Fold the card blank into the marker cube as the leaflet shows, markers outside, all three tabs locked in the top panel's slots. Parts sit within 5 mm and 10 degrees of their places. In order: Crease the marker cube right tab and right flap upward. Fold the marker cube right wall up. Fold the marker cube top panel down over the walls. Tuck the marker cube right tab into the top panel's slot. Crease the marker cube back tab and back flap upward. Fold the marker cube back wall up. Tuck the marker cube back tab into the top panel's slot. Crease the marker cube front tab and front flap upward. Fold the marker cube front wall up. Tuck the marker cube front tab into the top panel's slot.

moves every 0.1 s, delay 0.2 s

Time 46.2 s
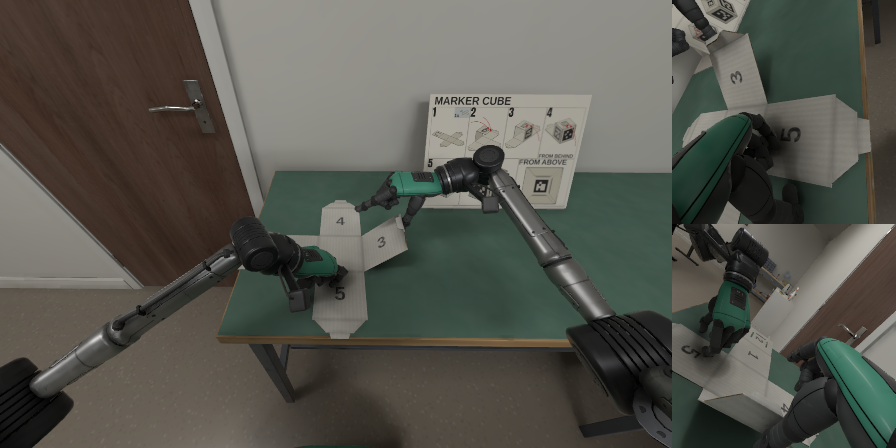C544 R523592350451587501413451501072t515487623i515604624m506543574r490540566l479539560e587581275 L491618318494600497418493444027t516483607i516424607m506456574r490459566l479461560e406589262 E500534

R467490501500500499500t500501500
R467495501500500497500t500502500
R467499502500500496500 Li499493504
R468503502500500495500
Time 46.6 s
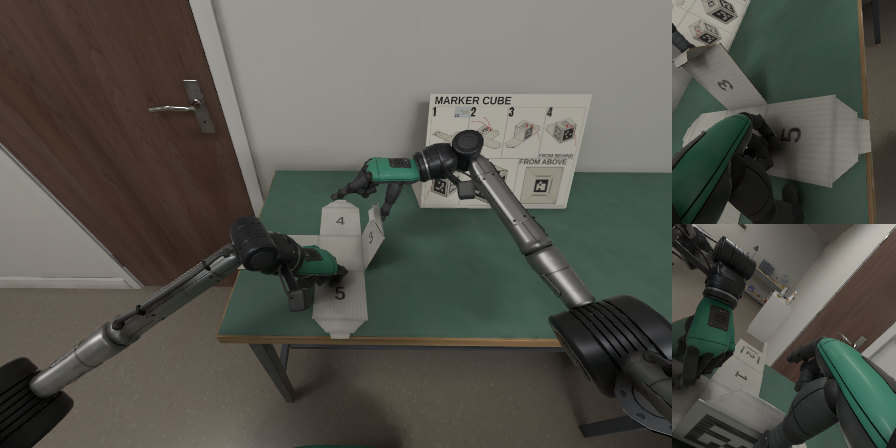C544 R510585350451587501413451501072t515486623i515604624m506543574r490540566l479539560e582580279 L491618318494600497417493444027t516483607i516424608m506456574r490459566l479461560e406589262 E500534

R470505501500500495500
R474506501500500496500
R479506501500501498500t500502501 Li499492504
R485505501t500503501
